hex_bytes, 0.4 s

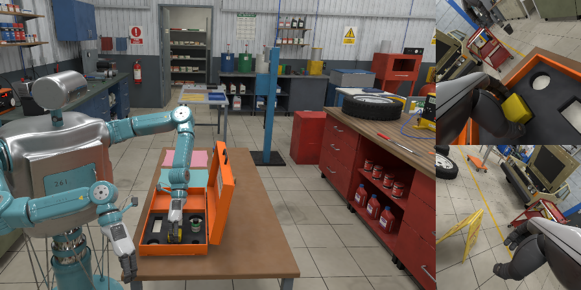R -234 623 681, 0 100 0, 55 0 -84, 41, tips 15 19 124, 21 74 126, 4 74 125. L -145 730 997, 1 100 2, -4 -2 100, 58, tips 15 -10 125, 21 -83 125, 4 -82 125. Base. Camera 1580, 1 34 94, 100 -3 0

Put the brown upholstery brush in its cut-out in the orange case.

80080080080080080092B8008008008008008008008008007F98075B9800800800677800800800800800800800800800800800800
